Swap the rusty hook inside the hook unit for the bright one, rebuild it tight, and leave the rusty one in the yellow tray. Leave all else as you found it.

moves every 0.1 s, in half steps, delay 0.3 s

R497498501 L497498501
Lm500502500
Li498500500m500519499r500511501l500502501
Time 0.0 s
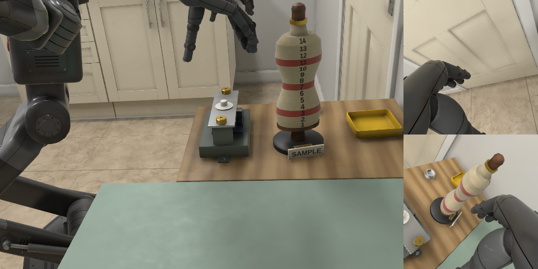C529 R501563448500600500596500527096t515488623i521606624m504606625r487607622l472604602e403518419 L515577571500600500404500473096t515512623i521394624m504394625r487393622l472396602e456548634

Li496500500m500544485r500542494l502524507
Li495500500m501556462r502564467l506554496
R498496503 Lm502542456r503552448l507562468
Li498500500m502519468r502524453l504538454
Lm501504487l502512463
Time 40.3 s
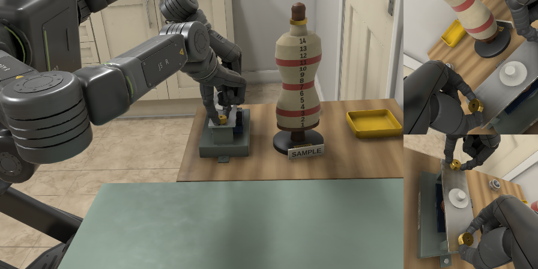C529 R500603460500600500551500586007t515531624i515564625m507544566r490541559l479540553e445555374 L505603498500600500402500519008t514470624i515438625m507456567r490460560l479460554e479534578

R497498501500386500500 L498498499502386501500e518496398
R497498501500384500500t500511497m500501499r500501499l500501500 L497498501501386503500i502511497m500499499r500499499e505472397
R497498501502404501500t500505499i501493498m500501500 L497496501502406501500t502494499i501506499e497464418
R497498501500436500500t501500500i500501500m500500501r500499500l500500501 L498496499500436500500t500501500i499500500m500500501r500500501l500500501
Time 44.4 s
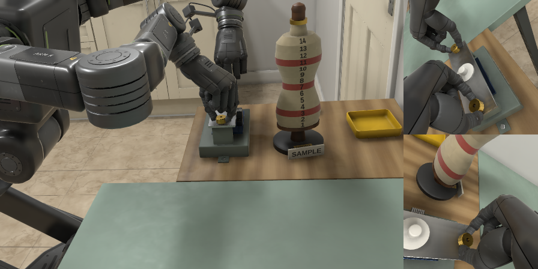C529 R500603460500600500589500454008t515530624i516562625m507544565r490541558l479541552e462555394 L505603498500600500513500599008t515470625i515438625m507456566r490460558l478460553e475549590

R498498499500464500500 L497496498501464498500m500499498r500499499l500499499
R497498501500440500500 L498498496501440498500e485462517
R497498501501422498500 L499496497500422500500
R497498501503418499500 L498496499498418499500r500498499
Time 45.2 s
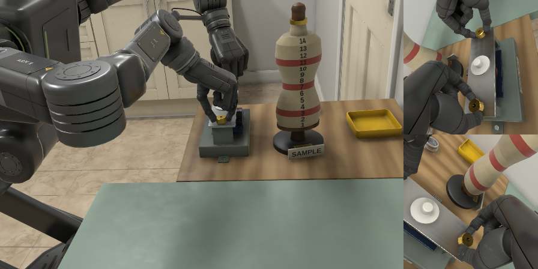C529 R500603460500600500599500513008t516530624i516562625m507545563r490542557l478542551e452555380 L505603498500600500455500589009t514470625i515438625m507455562r490457556l478459551e472539594

R497498498502404501500 L499496497501402498500
R498498499502404501500 L499496497501402498500
R498498499502406501500 L499496497501404498500t505484495
R498498499502404501500 L499498497501402498500e536484412
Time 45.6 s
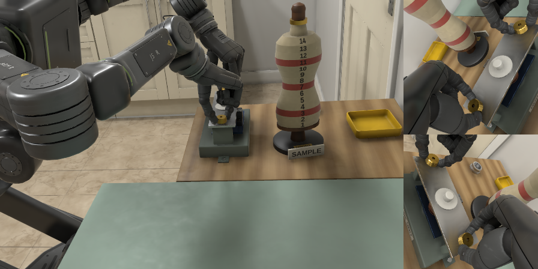C529 R500603460500600499575500566008t516531623i516563625m507545563r490542557l478542551e445553374 L505603498499600500413499549009t513470625i515438625m507455562r490457555l478459551e476543589

R497498498500400500500 L499496497501400498500
R497498498500392500500 L499496497501394498500e528480395
R497498498500388500500 L498498496502388501500e519462387
R498498499500384500500 L497498498502386501500e503426384
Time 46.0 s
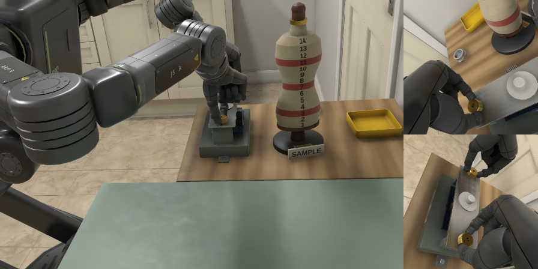C529 R500603460500600500523500597008t517531623i516563625m507545563r490542557l478542551e447557376 L505603498500600500401500488009t513470624i515438625m507455562r490457555l478459551e482541574

R498498499500390500500t499509498i501489497r500501499 L498496499503390499500t504488497i501509498e496434396
R497498498500416500500t500503499i501496499 L498496499501416498500t501497499i500504499
R498496499500452500500t500499500i500501500r500499500 L498496499500450500500t500501500i500501500
R498498499500488500500r500499500 L498498499502486501500t500502500i500500499
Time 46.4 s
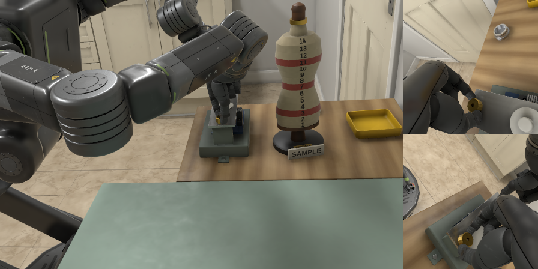C529 R500603460500600500453500588008t517531623i515563625m507545563r490542556l478542551e458560388 L505603498500600500432500426008t514469624i515437625m507455562r490457555l478459551e484532554

R497498501500514500500t500498500i500501500 L498498499502514501500t500503500i500499499
R497498501498552499500t500498500 L498498499500552500500t500503500i500499499
R497498501498588499500 L497498501500586500500t500503500i500499500e491482556
R497498501498610499500t501500500 L496496502500608500500i500499500
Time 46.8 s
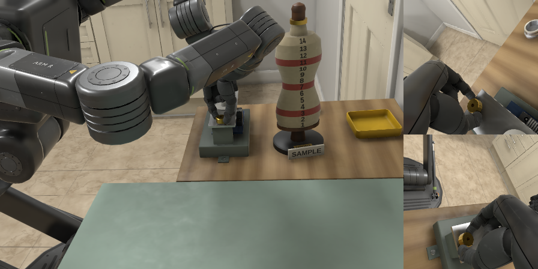C529 R500603460500600501439499579011t516529623i515565626m507545563r490542556l478542551e461560392 L505603498500600500447500416012t513471624i515434625m507455562r490457555l478459551e484531550

R497498501500614500500t500501500i500500499 L496498502500614500500e482486590
R499498502501610498500i500499499 L499498502500610500500t501501500m500501504r500501502l501501502
R499498502501604498500 L499498502500604500500m500501506r500502506l500501503
R499496502501598498500e467468473 L499496502500598500500t501500500r500502504l501503504e471510595
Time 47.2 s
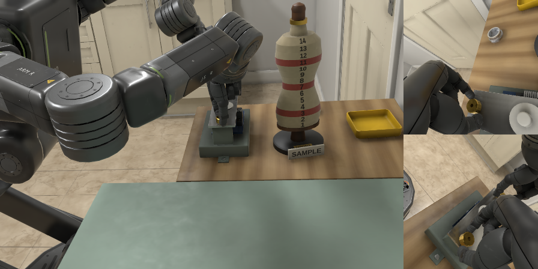C529 R500603459500600499496501600012t517528623i515567626m507545563r490542556l478542551e451559380 L505603498500600500407500463015t513474624i515433625m507455562r490457555l478459551e482528563

R498496503502596501500 L498498503500596500500t501500500m500503505r500503504l500501505
R498496503502594501500e497488498 L498498503500592500500m500502504r500502504e469510577
R499498502500592500500 L498500503499590502500t501500500m500501504l500500503
R500498500501590498500e514504508 L501500503499588502500e474494545
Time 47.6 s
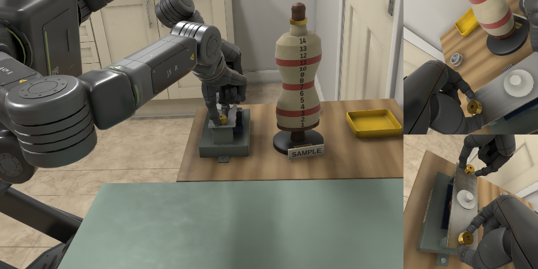C529 R500603459500600499558500582012t516529623i515566625m507545563r490542556l478542551e444554374 L505603498500600501404500527015t514474624i515432625m507456569r490459560l478461555e477530580

R500496500501586498500 L502498501497584501500r500500502l501500502
R499496502500580500500 L500496500498578499500m499499502
R499498502498576499500 L500498500498574499500e500536519
R499498502498576499500e551496551 L500498500498576499500r500499501e510570518
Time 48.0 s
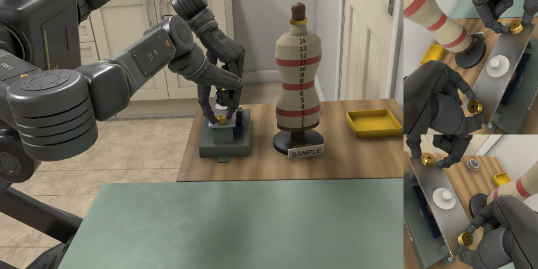C529 R500603459500600501593500537011t516529623i515566625m507545563r490542556l478542551e447554376 L504603498500600501434499575014t515474624i515432625m507458572r490461564l478461559e472529589

R499500502500580500500 L500500500500580500500e517606515
R499496502500582500500t499498501m500499506r500499505l500498504 L497496501500584500500t500499500i500499500e521606497
R497498501499568502500t499498501i500496501m500498512r500498510l501497509 L496498502500570500500t501500500i500503500
R498496499497546501500t499498501r500499509l501498508 L497496501498548499500t500500501
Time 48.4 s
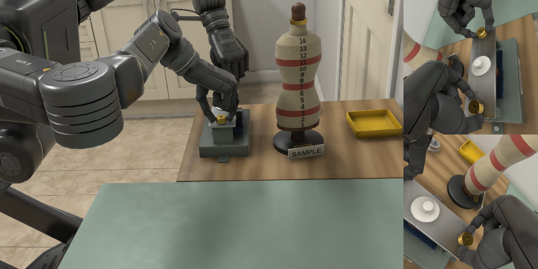C529 R500603460501600500599499488012t516529624i515566625m507545563r490542556l478542551e456554385 L505603498500600500477500597015t515474624i515432625m506457574r491460566l479461560e473540593

R498498499499518502500i500495500 L497498498498518499500t500501500
R497500501500494500500t499502500 L497498498500496500500i500504500
R497500501500466500500t500508498i501492497m500501499r500500499l500500499 L498498499500466500500e492476509
R496500500500440500500t501513497i502487496m500500497r500500497l500500497 L498498499503440499500i500504500
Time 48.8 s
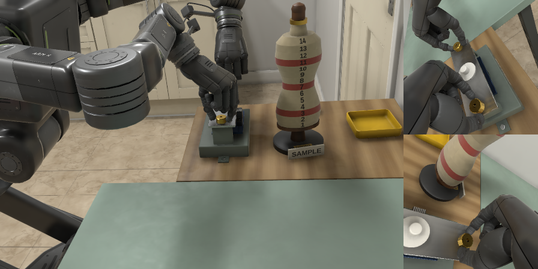C529 R500603460500600500590500456012t515526625i515563626m507543574r490540566l479539560e462554393 L505603498500600499511501599014t515474625i515434625m506457574r491460566l479461560e475550591

R496498500500422500500t501514496i502484495 L497498501501422498500i500504500
R496498500500418500500i503485495m500500497r500500497l501500497e449498438 L496498500500418500500t500499500i500501500
R498498499500418500500i503484495m500500497r500500497l501501498 L497498501498418499500t500495499i500504499r500500499l500500499e492448497
R497498501502418501500m500500497l501501498 L498498499500418500500t501490498i502509497m500500497r500500497l500500497
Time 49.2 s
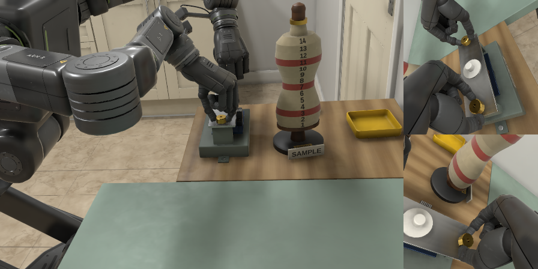C529 R500603460500600500599500486008t516530624i515562626m507543572r490540564l479539557e456554386 L505603498500600501479499598013t515475624i515438625m506457574r491460566l479461560e473544593

R497498501502414501500m500500497r500500497l500500498 L498496499500416500500t501486496i502513495
R496498500502410501500m500500497l500500498e462494467 L500496500500410500500m500500497r500500497e520486463
R497498498502408501500m500500497r500501497l500500498 L500496500498408499500t502487497i502513496m500500497r500500497l501499498
R497498498503408499500 L499496502498406499500t501490498i501511497m500500497l501499498e529486434
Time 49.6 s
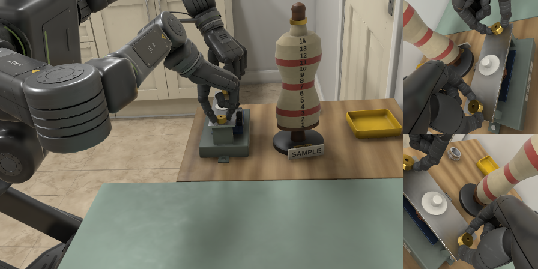C529 R500603460500600499592500539007t516530624i516562626m507544569r490540561l479540555e448554377 L504603498500600501433499574009t515471624i516439625m506457572r491460563l479461557e473537591

R498498499503406499500t500511497m500500497r500501498l500501498 L499496502498406499500t501495499i501507498m500500497r499500497l501499498
R498498499502404501500 L497496501500404500500t501496499i500506498m500500497r499500497l500500498
R498498499500400500500m500501498r499501498 L498498499500400500500m500500497r500499498l500500498e532492407
R498498499500394500500 L497498501502394501500t501495499i501507498m500499498
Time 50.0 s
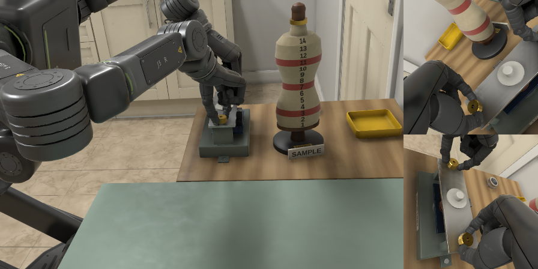C529 R500603460500600500555500584007t516531624i516563626m507544565r490541558l479540553e444554374 L505603498500600500403500523008t515471624i516438625m506457568r490460560l479460555e478535581

R497498498500390500500 L497496501502390501500t501494499i501509498m500499498r500499499l500499498e523496399
R498498499499386502500 L497498501502386501500t501492498i501510497m500499498r499499499e514488398
R498498499499386502500t500509498i501486496m500501499r500501500l500501500 L497498501500386500500t501493498i501510497e509492406
R498496499501410503500t500504499i500494498m500500499 L496498500502412501500t501498500i501504499m500501500r501500500l500501500e504494429
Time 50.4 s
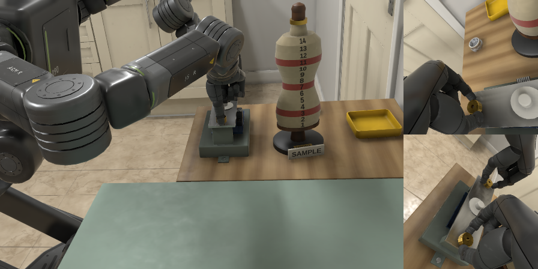C529 R500603460501600500492500600008t516531624i516563626m507544563r490542556l478541551e452559380 L505603498500600500409500458009t515471624i516438625m506456565r491459558l479459553e483534564

R498496499502444501500t500499500i501500500m500499500r500499500l500499500 L496498500502446501500t500501500i500499500m500501501r501501501l500501501
R498496499500474500500t500499500i501501500m500499501r500499500l500499500 L496496500500476500500t500502500i500499500e498492480
Rt500498500i501501500 Lt500503500i500499500
Rt500497500i500501500
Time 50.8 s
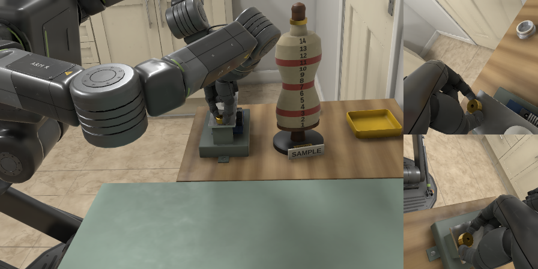C529 R500603460500600501438499578009t516530624i515564626m507545563r490542556l478542551e461560392 L505603498500600500448501415009t515470624i516436626m506456564r491459558l478460552e484532550

Rt500497500i500502500 L497500501499500502500t500501500i500500499
Rt500499500 Li500501499
hold
Ri500501499m500500504r500499502l501499502
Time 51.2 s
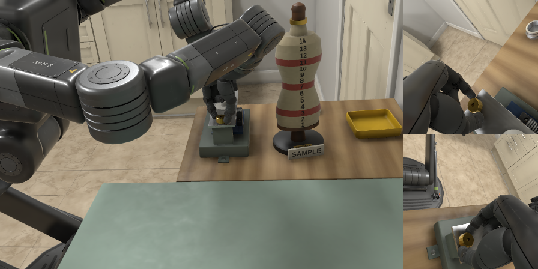C529 R500603459500600501435500576013t516527624i516566626m507544564r490541556l478541551e461560393 L505603498500600500451500413013t515473624i516434626m506456565r491460559l478460553e484531549

Ri499500499m500500506r500499506l501499505 Li500502500
Rt499499500m500499507 L498498503
Rm499500506
Rm499500502r500500502l500500502
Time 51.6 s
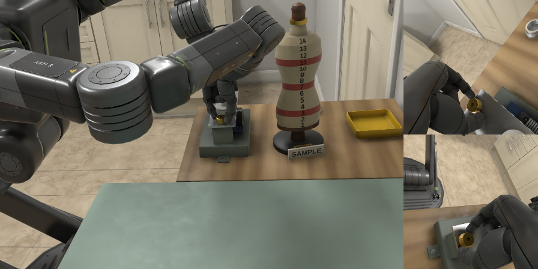C529 R500603459500600501435500576013t516527624i516567625m507544567r490540559l478540553e461560393 L505603498500600500451500413013t515473624i515434625m506456565r491460559l478460553e484532550

Rm500500502r500500502 Li500502499
Rm500500502r500500502l500500502
R497498501500502500500r500500502 L497498501500502500500
R497498501500510500500r500500502 L497498501500510500500
R497498501500530500500l501500501 L497498501500528500500
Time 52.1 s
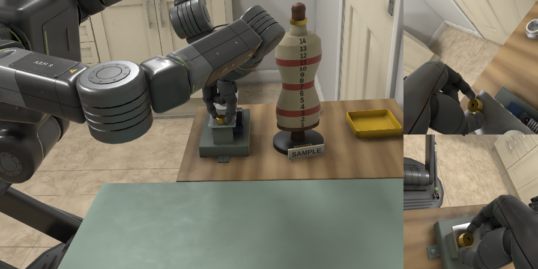C529 R500603460500600501435500576014t515526624i515568625m506543573r490540564l478540558e461560393 L505603498500600500451500413012t515473624i515435625m506456565r491460559l478460553e484532550

R497498501498564499500r500500501 L499498502500564500500
R497500501498594499500 L499496502500594500500i500502500e490482562
R497498501500610500500 L497496501500612500500
R497498501502612501500e442482438 L497498501498612499500i500500501e481490592
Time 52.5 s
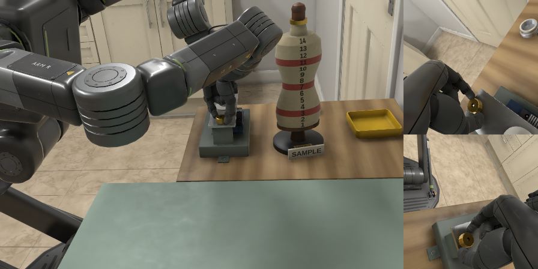C529 R500603459500600500450500587014t515526624i515568625m506543574r490540566l479540559e459560389 L505603498500600500436500424012t515473624i515435625m506456565r491460559l478460553e484531553

R499496502501610498500 L499498502498608499500
R498496503501604498500 L498498503498602499500
R498498503500598500500 L498500503500596500500i500498499m500499503r500500502l500500502e473512589
R499498502502594501500 L499498502500594500500i500498500m500500504r499500504
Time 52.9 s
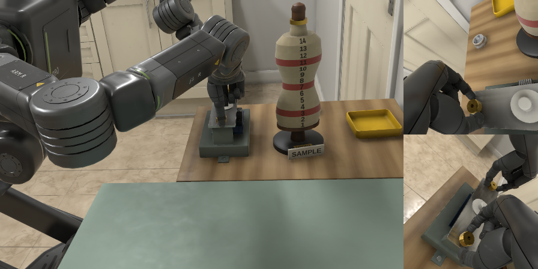C529 R500603459500600499519501598014t515526624i515568625m506543574r490540566l479540559e448557377 L505603498500600500401500485012t515473624i515435626m506456565r491460559l478460553e480528569

R499498502500592500500 L502496501500592500500m500499504
R499498502500590500500e506494501 L499498502500590500500t500501500m500499503r499500503l500500502e471502558
R501496503501590498500 L498500503500588500500t500501501m500499503r500500502
R499496502501586498500 L499498502498584499500m500500502r500500502
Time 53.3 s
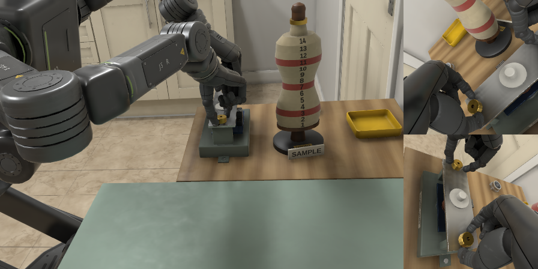C529 R499603459500600500572500569014t515526624i515568625m506543574r490540566l479540559e444553374 L505603498500600501411499545014t515473624i515432626m506456568r490460562l478460555e475531585

R499498502500580500500 L499500502497578501500m500500502r500500502l500500502
R500498500500574500500 L502498501497572501500m500500502r500500502e500536519
R500498500500576500500 L500496500498576499500e510572514
R499498502498580499500 L498498499500580500500r500500501l501500501e518606509
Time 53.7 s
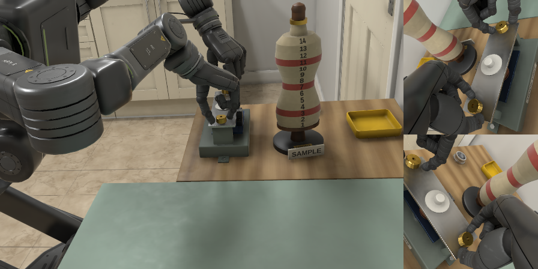C529 R499603460500600500598500521014t515526624i515568625m506543574r490540566l479540559e450553379 L504603498500600501447499585015t515474625i515432626m506455571r490460564l478460557e471531591

R499496502498580499500t500502500i500497500 L497496501500582500500t500496500i500504500m500501502l501501502
R497498501499562502500t500504500i500495500 L496498502500564500500t500494500i500506500e519566481
R497498501499538502500 L498496499498540499500t500494500i500506500
R498498499500510500500t500504500i500495500 L497498498498512499500t500498499i500503499
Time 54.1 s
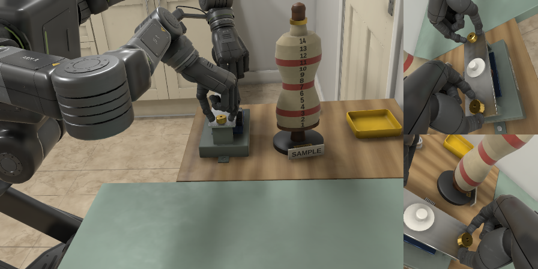C529 R500603460501600500596499471014t515527624i515567625m506543574r490540566l479540559e459554389 L505603498499600500494500600014t515473625i516433626m506456573r490460566l478460558e474547592

R497498501500488500500t500499500i500495500 L497500498500488500500t500493498i501507498m500500499r500500499l500500499
R498498499500458500500t501503499i501495498e477494465 L498498499501458498500t501487496i502512496m500500497r500500497l500500497e489468514
R498498499500434500500t501509498i501490497m500500497r500500497l500500498 L498498499503434499500t501484495i502515495l501500497
R497500498500420500500t501515496i502486495 L497496501501420498500m500500497r500500497
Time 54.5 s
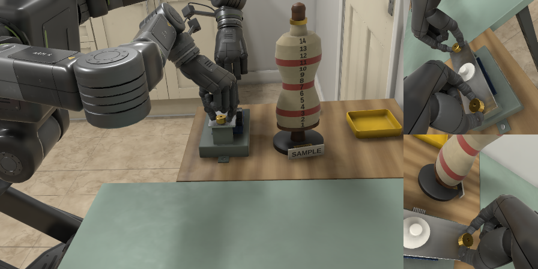C529 R500603460500600500591500459009t515529624i515563626m506543574r490540566l479540559e461554392 L505603498500600499508501600010t515471625i515437626m506456574r490460566l479461559e475550591

R496498500500418500500i502487496m500500497r500500497l501500497 L498496499500418500500m500500497r500500497l501499498e489448503
R497498501500420500500i502486495m500500497r500500497 L498498499498420499500t502489497i501510497m500500497l501500498
R498498499502418501500m500500497l501501498e451498453 L498498499500418500500t503493498i501506498m500500497r500500497l500500498e504462482
R498498499502414501500i502485495m500500497r500500497l500500498 L498498499500414500500m500500497r500500497l500500498
